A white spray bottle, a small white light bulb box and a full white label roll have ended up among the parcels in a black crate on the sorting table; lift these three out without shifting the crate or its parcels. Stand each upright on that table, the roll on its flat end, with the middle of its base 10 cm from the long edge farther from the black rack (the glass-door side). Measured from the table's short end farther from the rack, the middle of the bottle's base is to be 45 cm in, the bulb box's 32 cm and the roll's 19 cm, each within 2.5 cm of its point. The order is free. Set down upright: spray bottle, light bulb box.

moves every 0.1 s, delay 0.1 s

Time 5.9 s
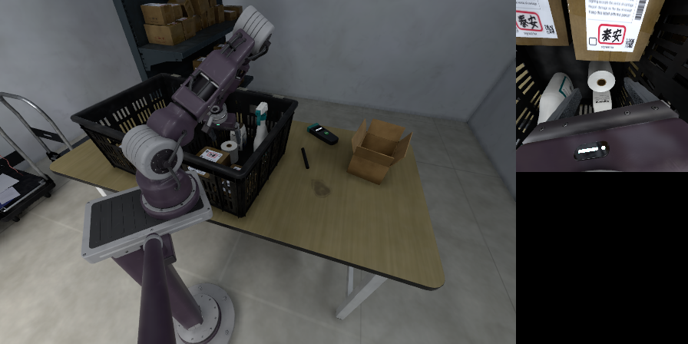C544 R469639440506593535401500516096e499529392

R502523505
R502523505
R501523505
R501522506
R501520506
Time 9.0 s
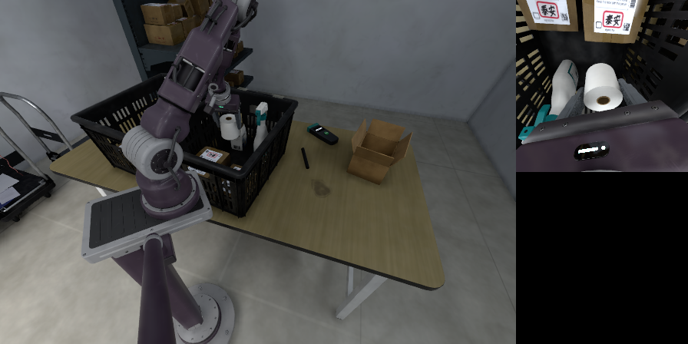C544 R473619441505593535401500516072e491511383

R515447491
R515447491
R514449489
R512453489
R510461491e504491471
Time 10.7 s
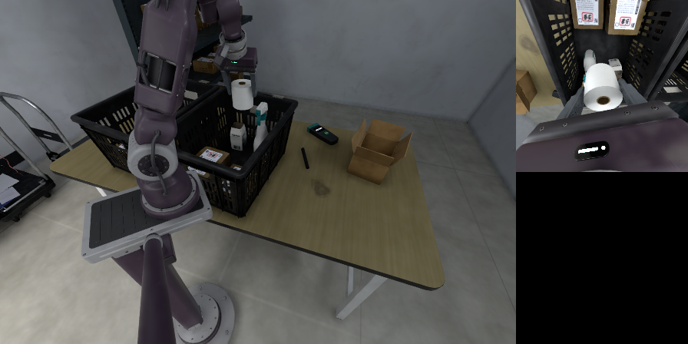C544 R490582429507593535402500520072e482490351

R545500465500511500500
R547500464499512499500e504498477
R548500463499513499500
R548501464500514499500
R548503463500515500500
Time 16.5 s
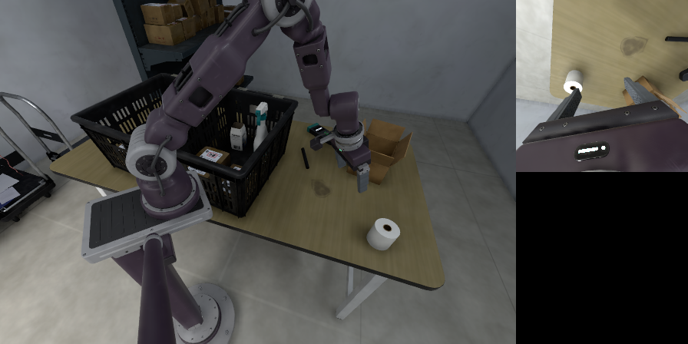C544 R570617369535593511469500595096e509508350

R461468535500486501500
R461469535500486501500
R461469535500486501500
R460469535500486501500
R460471536500485501500
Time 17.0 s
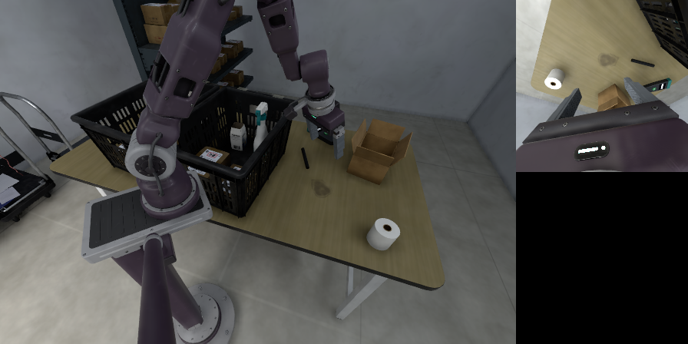C544 R551601386532593518449501586096e495496346

R459473537500485501500
R457476538500485501500
R457479539500486501500
R456482539500486501500
R455484540500486501500e491497504
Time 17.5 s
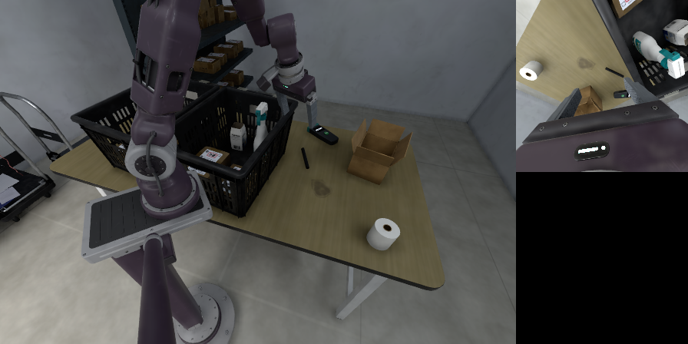C544 R531588404526593525430501571096e484490345

R454487540500487501500
R454490541501487501500
R454493541501487501500
R454496541500488501500
R454499541500489501500
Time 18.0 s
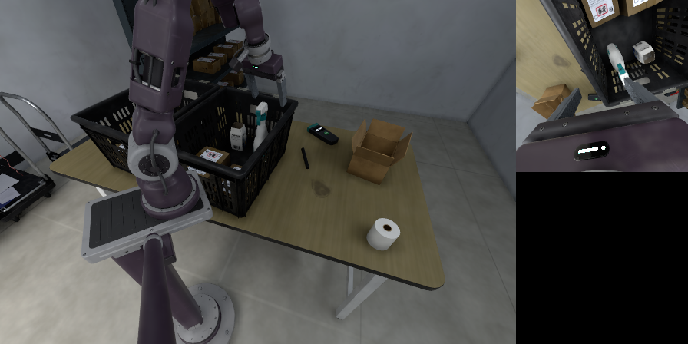C544 R509583423520593529416501554096e479489350

R454503541501490501500
R456509540501491501500
R458516540501492501500
R463525539501494501500e503519539
R468534536501496501500
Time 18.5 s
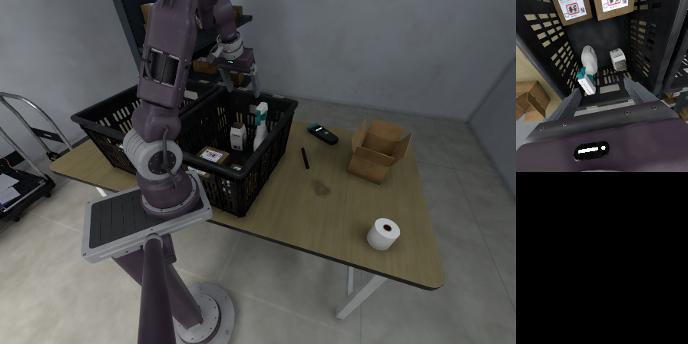C544 R487587443515594532409501541096e478493364

R476543531
R483549527
R489554522
R493556519e498532537
R496552515
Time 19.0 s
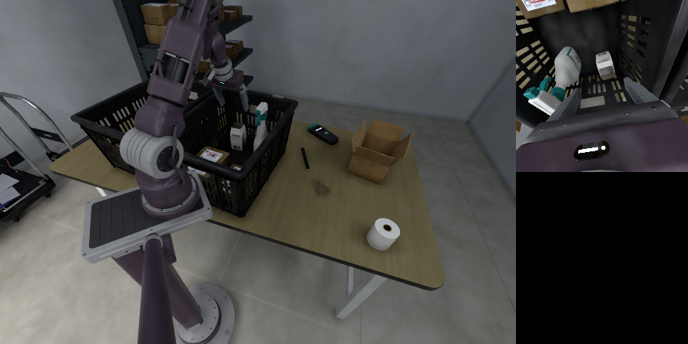C544 R478610456514594532408500539096e477506385

R498547513
R499535510
R499523507
R500511504
R500504502
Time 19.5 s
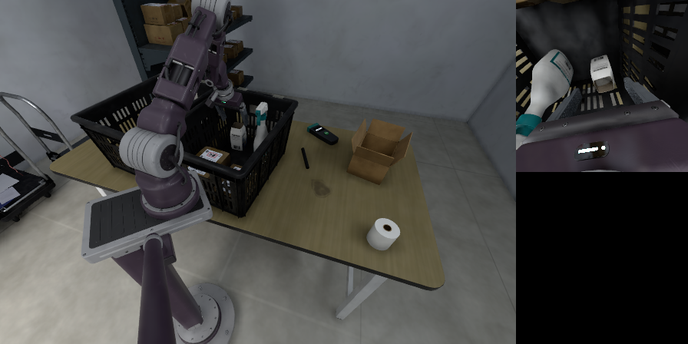C544 R477628462514594533408500539096e476519398

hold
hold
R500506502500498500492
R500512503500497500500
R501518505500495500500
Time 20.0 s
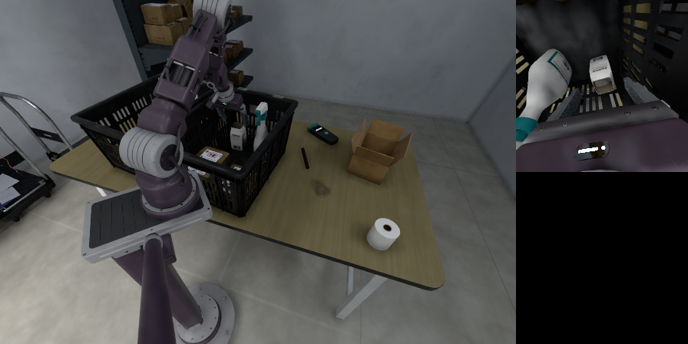C544 R477630462513593533407500537096e477520399

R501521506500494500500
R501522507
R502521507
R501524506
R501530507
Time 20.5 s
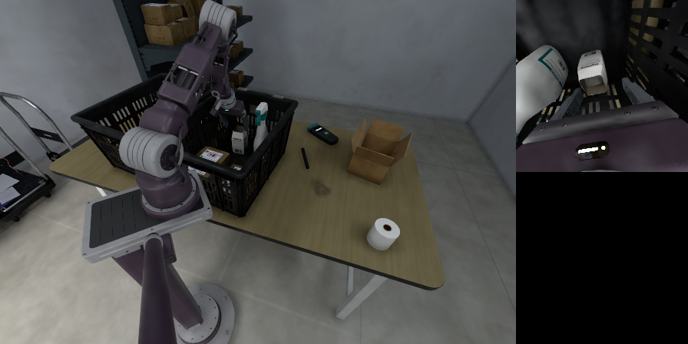C544 R478638465514593533405503532088e478527403

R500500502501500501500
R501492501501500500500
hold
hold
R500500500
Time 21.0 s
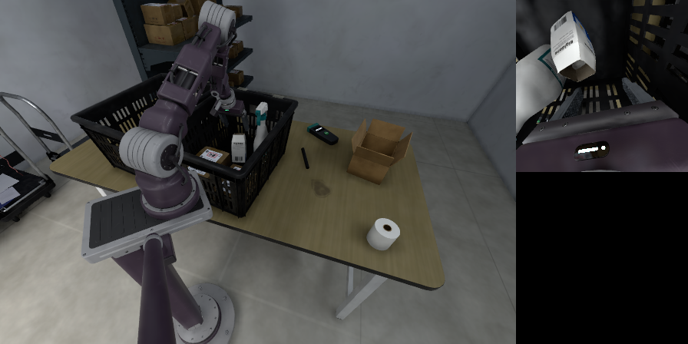C544 R478638465514593533405503532088e478527403

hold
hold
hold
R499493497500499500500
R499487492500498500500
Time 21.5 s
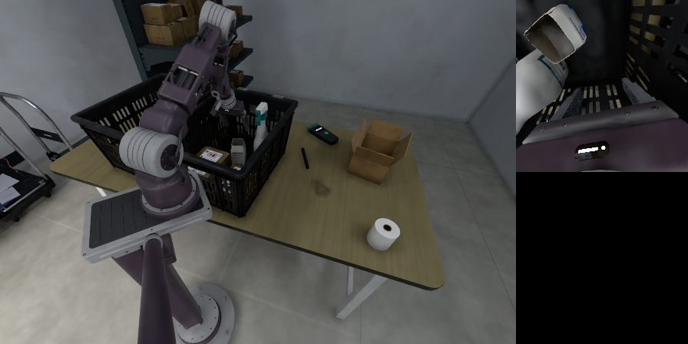C544 R478638465514593533405503532088e478527403

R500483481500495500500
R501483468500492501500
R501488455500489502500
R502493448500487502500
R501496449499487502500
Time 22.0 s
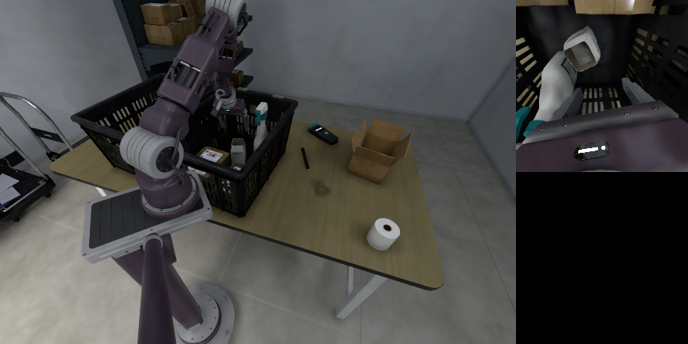C544 R478630450509593535402502520088e485518393

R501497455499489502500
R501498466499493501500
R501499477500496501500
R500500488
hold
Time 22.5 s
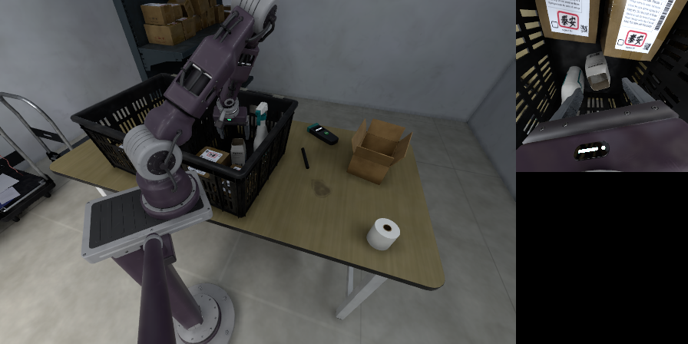C544 R478629433502593537400500507088e500516380

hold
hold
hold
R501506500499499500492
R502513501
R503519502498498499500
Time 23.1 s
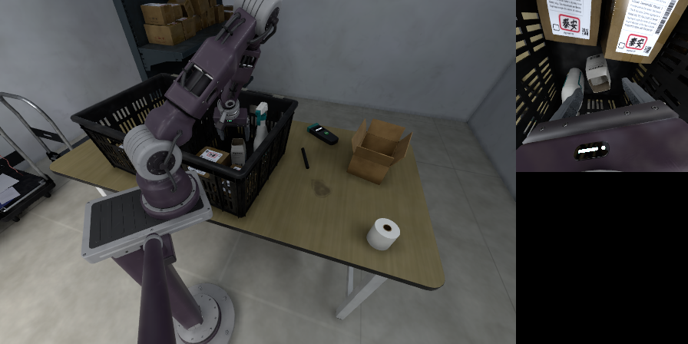C544 R479630433502593535400500506088e501517379

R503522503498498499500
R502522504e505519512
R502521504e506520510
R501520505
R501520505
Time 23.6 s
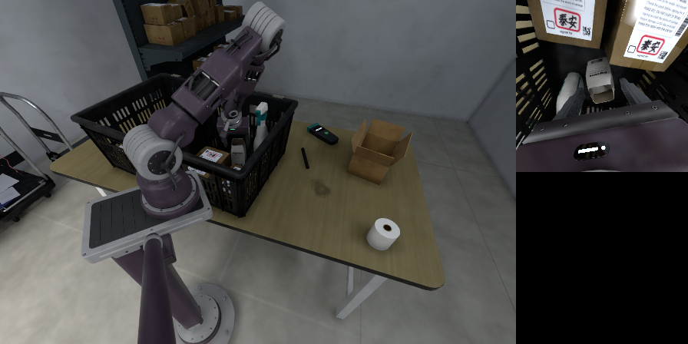C544 R480641434502594534400501504080e504526385

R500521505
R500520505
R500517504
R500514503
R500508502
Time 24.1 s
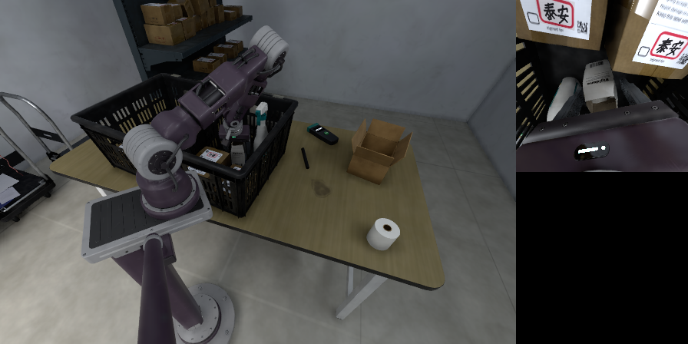C544 R480651437502594534400501504080e507537389

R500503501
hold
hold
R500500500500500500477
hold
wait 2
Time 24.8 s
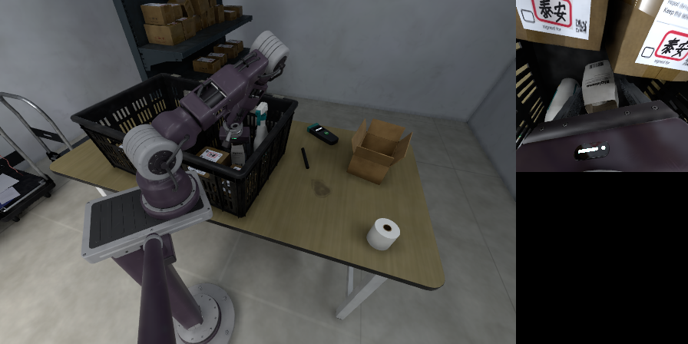C544 R480652437502594534400501504078e508539389

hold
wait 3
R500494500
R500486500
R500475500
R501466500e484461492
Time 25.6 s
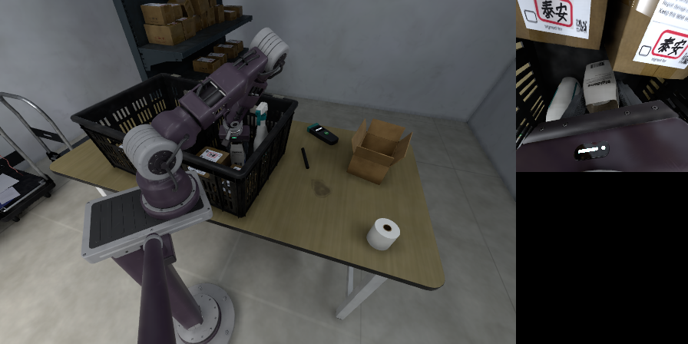C544 R480650437502594534400501504061e507537389

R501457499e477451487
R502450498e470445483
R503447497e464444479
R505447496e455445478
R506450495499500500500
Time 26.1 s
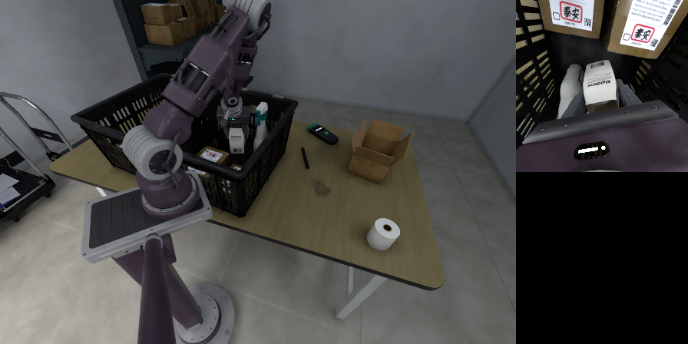C544 R481628436502594534400501504061e496513381

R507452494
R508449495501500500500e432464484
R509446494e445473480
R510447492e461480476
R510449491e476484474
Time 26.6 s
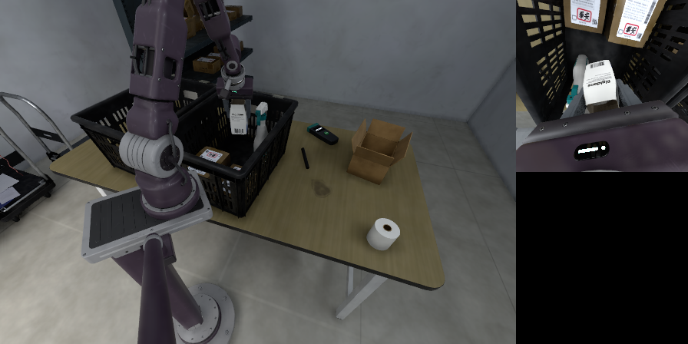C544 R484602433501594535400500503061e467493371

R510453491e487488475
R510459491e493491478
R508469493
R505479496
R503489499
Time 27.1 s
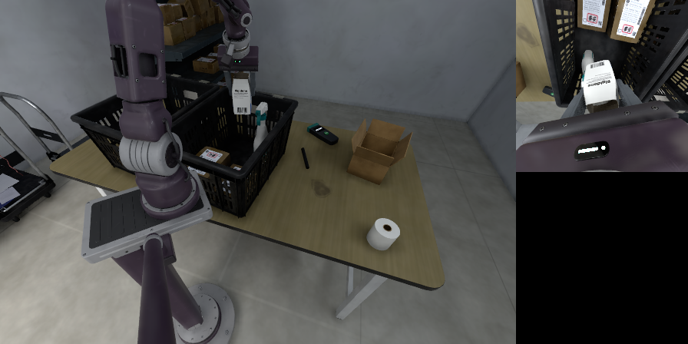C544 R488580429501594534400500504061e459487359

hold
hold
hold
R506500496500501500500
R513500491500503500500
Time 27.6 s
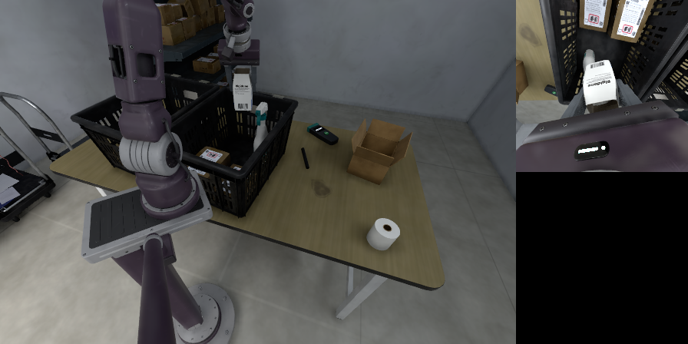C544 R489578429502594534400500504061e459486358

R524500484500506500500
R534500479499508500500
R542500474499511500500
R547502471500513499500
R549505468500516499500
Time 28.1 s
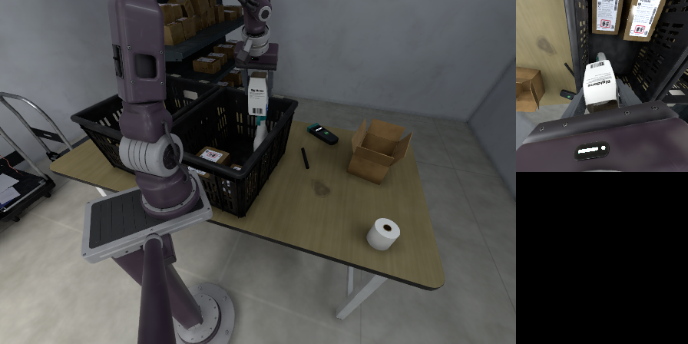C544 R505578419505594533401500517061e462486356

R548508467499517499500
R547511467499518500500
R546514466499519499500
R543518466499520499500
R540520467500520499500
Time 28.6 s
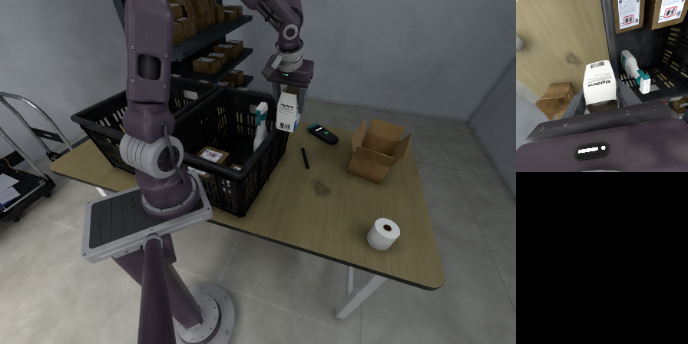C544 R528583403515594530411500545061e469488357

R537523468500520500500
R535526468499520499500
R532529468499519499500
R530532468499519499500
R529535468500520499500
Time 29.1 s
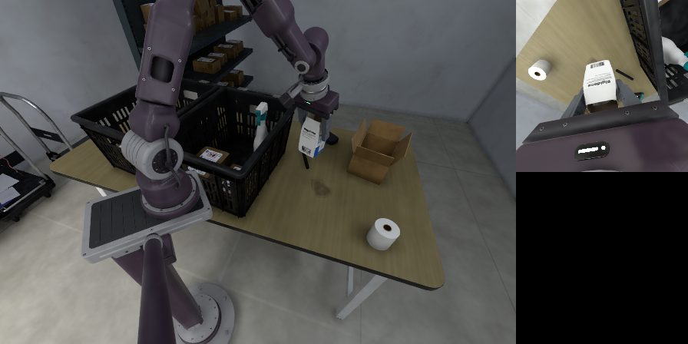C544 R546595387524594524430500572061e480492361

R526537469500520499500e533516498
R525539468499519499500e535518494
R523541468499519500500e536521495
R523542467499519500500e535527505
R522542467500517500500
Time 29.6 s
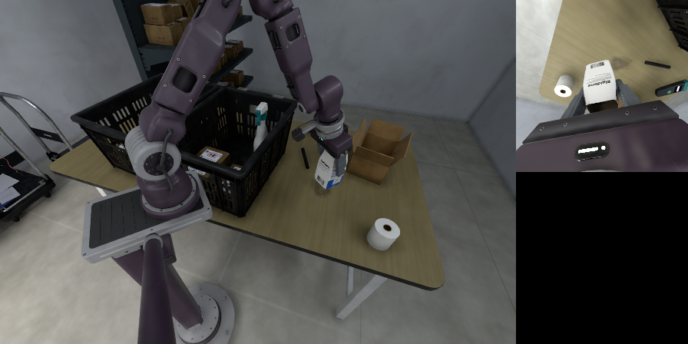C544 R559615371530594514458500591061e497501361

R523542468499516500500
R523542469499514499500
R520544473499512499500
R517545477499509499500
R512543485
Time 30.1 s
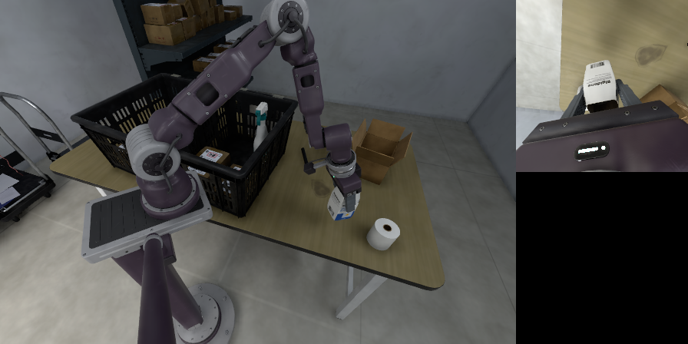C544 R569637356533594506481500598061e513520367

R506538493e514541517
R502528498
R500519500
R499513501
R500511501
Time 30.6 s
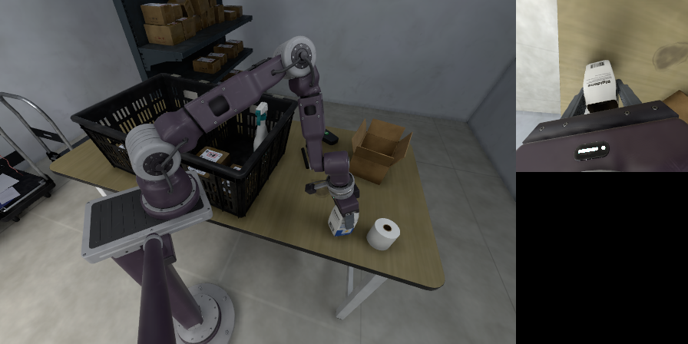C544 R572651353533594505483501599061e520537372

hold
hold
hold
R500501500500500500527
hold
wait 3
